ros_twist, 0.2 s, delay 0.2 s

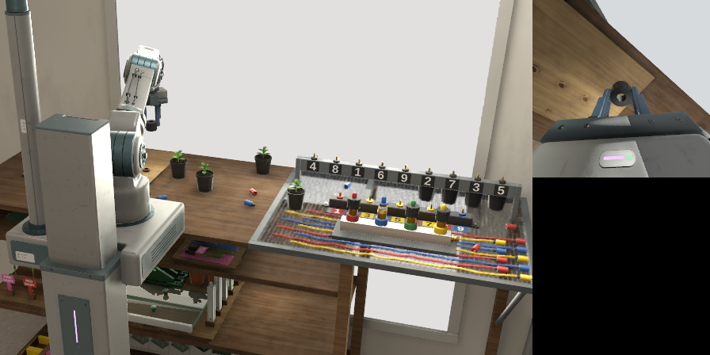R 738 216 131, 0 0 -100, 68 -73 0, 36. Base. Camera -1423 -758 962, 89 23 -40, 26 -97 3

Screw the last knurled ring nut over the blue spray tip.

twist: {linear: {x: -0.087, y: -0.215, z: 0.041}, angular: {x: -0.02, y: 0.02, z: 0.18}}
gripper: {position: 0.025}
cmd_vel: {linear: {x: 0.000, y: 0.000}, angular: {z: 0.00}}
